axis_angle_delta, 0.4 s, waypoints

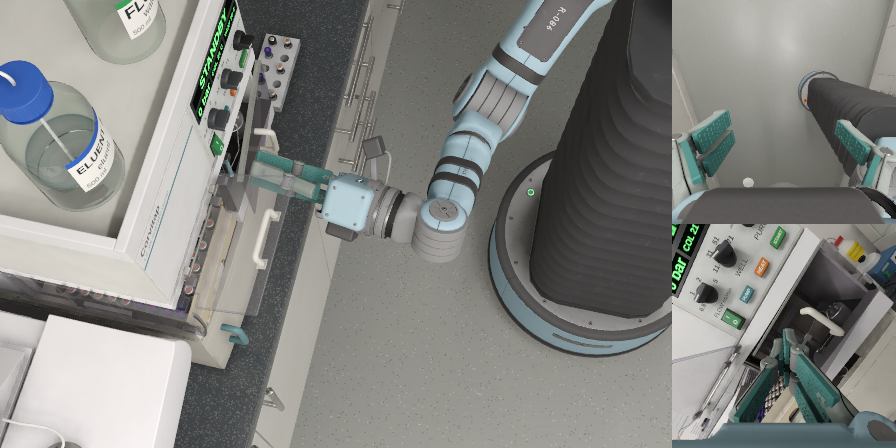R 415 -587 1234, -15 -99 -3, -54 10 -84, 0. L 261 439 1435, 0 0 -100, 0 -100 0, 120. Camera 827 -338 2226, -34 -14 -93, -23 97 -6

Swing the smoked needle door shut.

right position: 0.6 -2.2 -0.2; rotation: 0.09 0.95 0.30 1.7
left position: 0.0 0.0 0.0; rotation: 0.87 0.50 -0.03 0.1
